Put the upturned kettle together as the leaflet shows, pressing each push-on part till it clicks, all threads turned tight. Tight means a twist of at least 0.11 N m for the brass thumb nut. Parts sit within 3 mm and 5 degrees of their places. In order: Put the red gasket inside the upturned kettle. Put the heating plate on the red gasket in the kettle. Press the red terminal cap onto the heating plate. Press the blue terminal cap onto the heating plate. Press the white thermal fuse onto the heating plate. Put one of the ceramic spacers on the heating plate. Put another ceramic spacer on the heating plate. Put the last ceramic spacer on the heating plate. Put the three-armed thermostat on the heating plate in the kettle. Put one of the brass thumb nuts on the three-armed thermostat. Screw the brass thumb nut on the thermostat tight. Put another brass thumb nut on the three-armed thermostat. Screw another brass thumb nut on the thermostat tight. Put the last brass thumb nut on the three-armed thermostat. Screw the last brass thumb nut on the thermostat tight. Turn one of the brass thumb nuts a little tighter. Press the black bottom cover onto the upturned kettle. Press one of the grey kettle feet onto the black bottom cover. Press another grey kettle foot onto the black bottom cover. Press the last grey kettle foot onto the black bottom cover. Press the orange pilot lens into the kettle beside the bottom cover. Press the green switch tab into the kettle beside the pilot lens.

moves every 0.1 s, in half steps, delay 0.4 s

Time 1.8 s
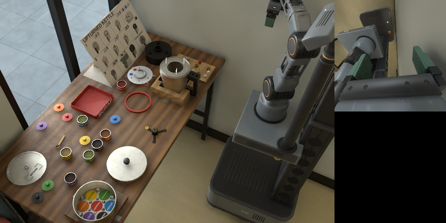C551 R619759594500600500541500591094e627727511

hold
B505500500
B518500500
B534500500
B545500500
B549500499
B546500499
B536500499
B520500500
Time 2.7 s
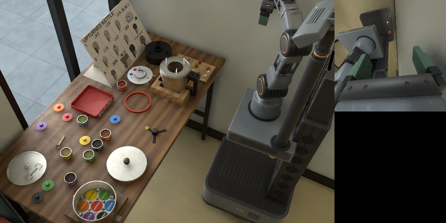C551 R609759598500600500541500591094e620727514

hold
hold
hold
hold
hold
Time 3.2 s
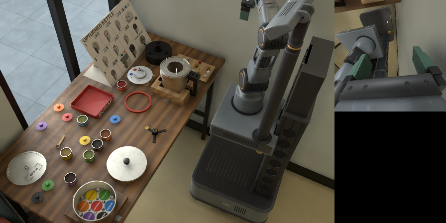C551 R592760606500600500541500591094e600727523

hold
R498482500
R493466496500500500460
R469470484500500500460
R441480471500500500460
R420496458
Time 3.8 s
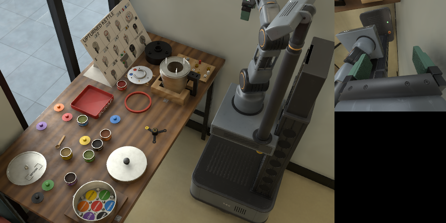C551 R593759606500600500541500591094e601727523

R408512453500500502460
R407524453500500502460
R406530455500500500461
R408534453
R408536453
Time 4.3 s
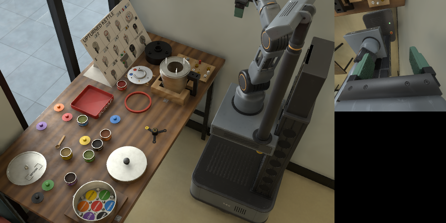C551 R581754600501600500541500591076e605727521

R408538455
R408542455
R408544455
R410544456
R412546456
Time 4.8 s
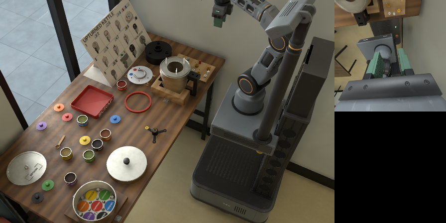C551 R556761587501600501541499591031e613727525

R410548456
R410550456
R411552458
R413554458
R413556458
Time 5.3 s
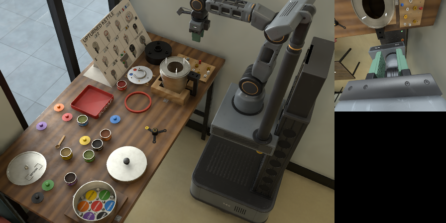C551 R531773574501600501541499591028e607725536

R415558459
R415558459
R417560459
R417562459
R419566460
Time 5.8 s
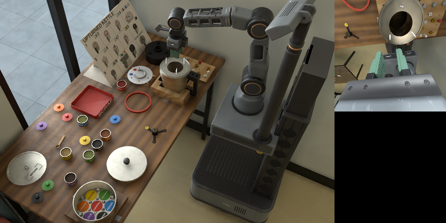C551 R507787562501600500541499591028e589725542

R421568462
R423570463
R424574465
R428578466
R431582469
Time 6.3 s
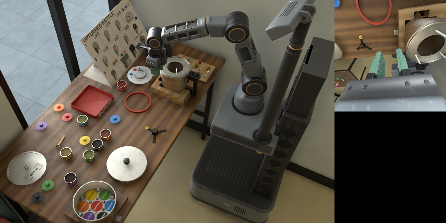C551 R485804550501600500541499591028e566732542

R437588470
R445592474
R459592482
R472588489
R485568494
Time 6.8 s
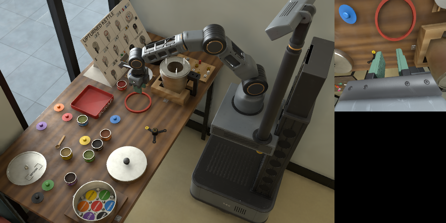C551 R465824540501600500541499591028e545746540

R494544499
R500522500
hold
hold
hold
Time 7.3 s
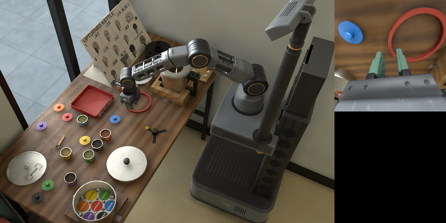C551 R455847535501600500541499591028e532762537

R501508504
R501518504
R501524504500500502500
R500524502
R500520500
R500514500
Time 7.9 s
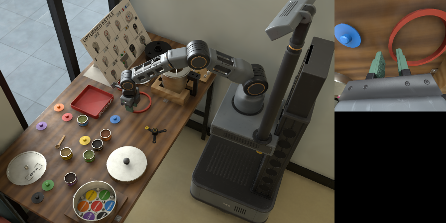C551 R455851536500600500541500591028e531763537

hold
hold
R500500500500500500472
hold
hold
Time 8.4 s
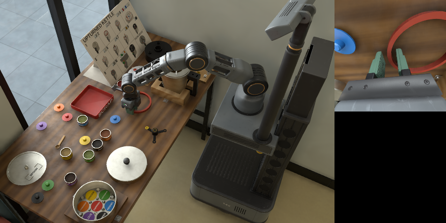C551 R455856536500600500541500591028e530765538

hold
hold
hold
hold
hold
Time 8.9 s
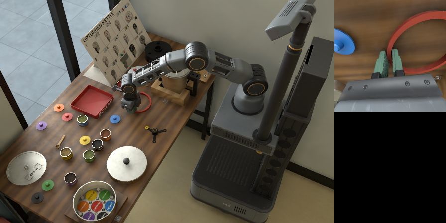C551 R455856536500600500541500591010e530765538

R500482500
R500460500
R502432500
R502410500
R503398503500504500500
R507398506500506500500
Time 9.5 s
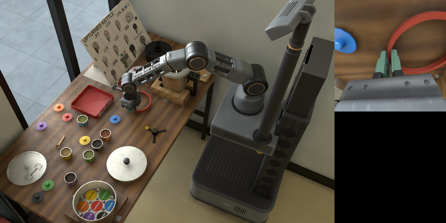C551 R455854536500600500541500591009e531765538

R512400509500506498500
R520402511500508498500
R525404514500510500500
R532406520500508500500
R541412524500508500500
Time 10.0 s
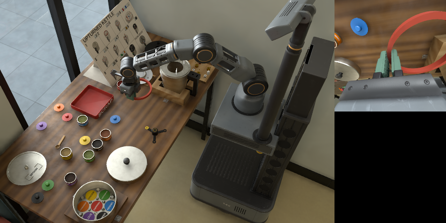C551 R456829537499600500544500590009e537754538

R551420529500510500500
R561430537500510498500
R570442542500508498500
R577460546500508500500
R583478549502510500500
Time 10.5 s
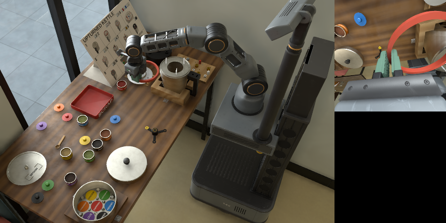C551 R465803542499600500551501586009e549743540

R584502551502510499500
R580522550500508498500
R568544541500506498500
R549558528500504500500
R527550517
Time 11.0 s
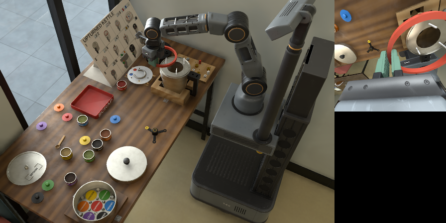C551 R486791554499600500559500581009e568731543

R511532507
R501516502
R500506500
hold
hold
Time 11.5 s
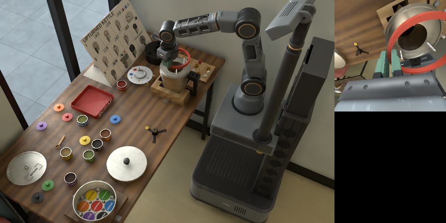C551 R499803563499600500562501578009e579727544

R496508499500502498500
R494518499
R494528499502500499500
R498534500
R500530500500500500500
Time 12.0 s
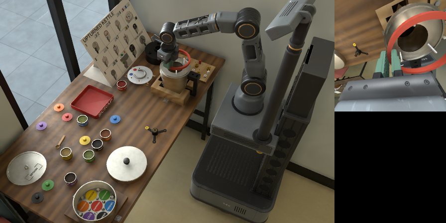C551 R500805563499600500562500578009e579727544

R500520502
R500516500
R500514500
R500514500
R500512500
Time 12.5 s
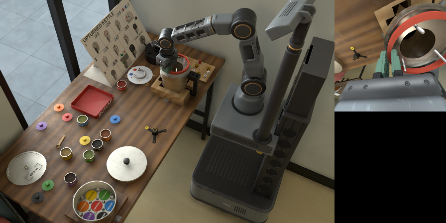C551 R499812563500600501563499578009e575728545

R500508500
R500504500500500500510
R500502500500500500509
hold
hold
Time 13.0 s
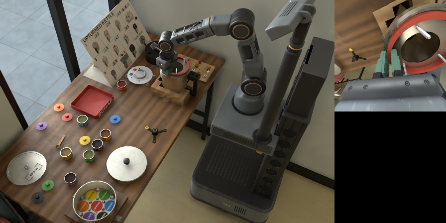C551 R499816563500600501563499578009e574729545

hold
hold
hold
hold
R500478500
R500454500
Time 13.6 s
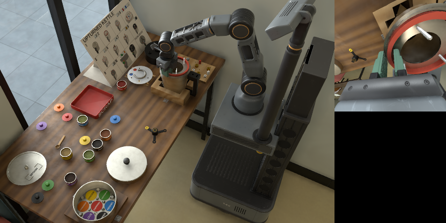C551 R499816563500600501563499578018e573729545

R500426502
R497404505500498500540
R489394512500498500540
R478398522500496500540
R460416538499496498540
R442434554499496498540
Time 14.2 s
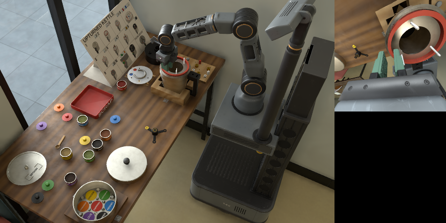C551 R498804563500600501562499578018e577728545

R429468565500496500540
R423502572500494500540
R425532572500494500535
R428554567500496500500
R436568559500496500500
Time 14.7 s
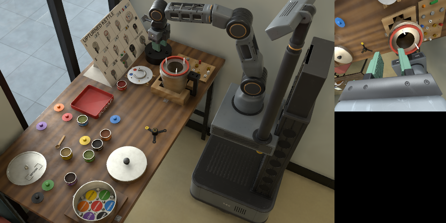C551 R488781573500600500560500580040e572730547

R444582552500494500500
R454594544
R463600534500496502500
R476608523
R487612513500498500500
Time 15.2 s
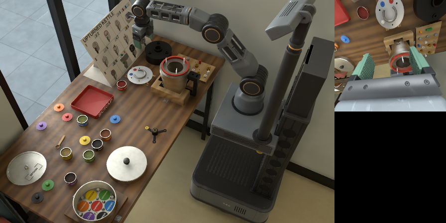C551 R469792590501600500556500583080e550745558

R495610505
R498610501
R500604500
R500596500
R500570500
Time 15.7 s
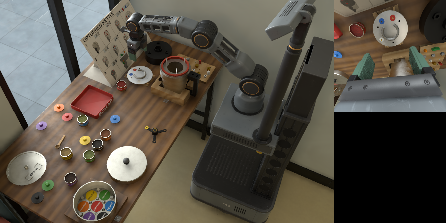C551 R462821597501600500553500585080e540758564

R500542500
R500518500
hold
hold
hold
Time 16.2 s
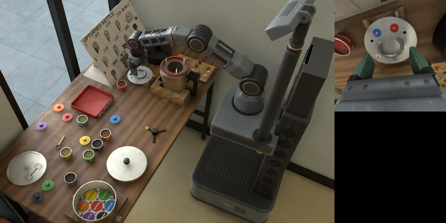C551 R462845597501600500553500585080e535765566

R502512499501504502500
R504524499501506502500
R504526499
R502524500500502500500
R500520500
R498514500
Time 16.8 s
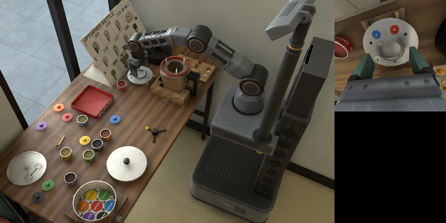C551 R462847597500600500554500584080e535766566

R500506500
hold
R500500500500500500460
R500500500500500500460
R500500500500500500460
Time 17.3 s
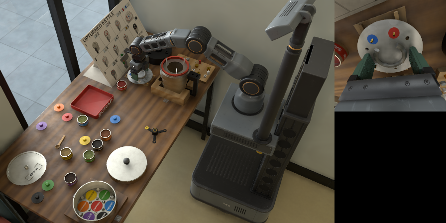C551 R463853597500600500556500583080e534768566

hold
R500500500500500500460
R500500500500500500490
R500500500500500500490
R500500500500500500490
hold
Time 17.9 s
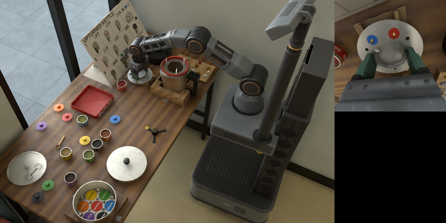C551 R463854597499600500556500583071e534768566

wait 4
R500480500
R500456500
R500424500
R500404500
R500402500
R502412500500496500500
R502424500500480500500
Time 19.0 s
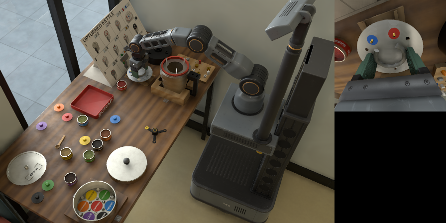C551 R463847597500600500556500583070e535766566

R505434497500460500500
R507440496500444500500
R512442495500432500500
R516446494500428500500
R518450492500426500500
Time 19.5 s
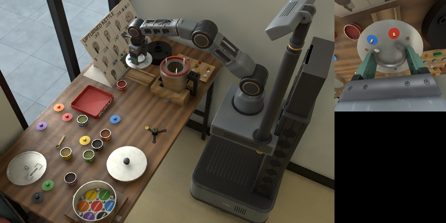C551 R463823597499600500547500588070e540757564

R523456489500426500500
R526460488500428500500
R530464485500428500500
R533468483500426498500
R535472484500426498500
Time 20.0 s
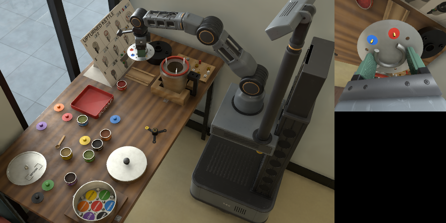C551 R467808595499600500483500598070e545751562

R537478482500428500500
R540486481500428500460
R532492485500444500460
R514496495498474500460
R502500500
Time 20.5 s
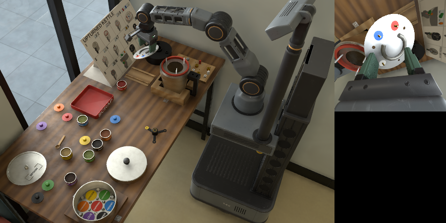C551 R476800590499600499423500564060e553742558

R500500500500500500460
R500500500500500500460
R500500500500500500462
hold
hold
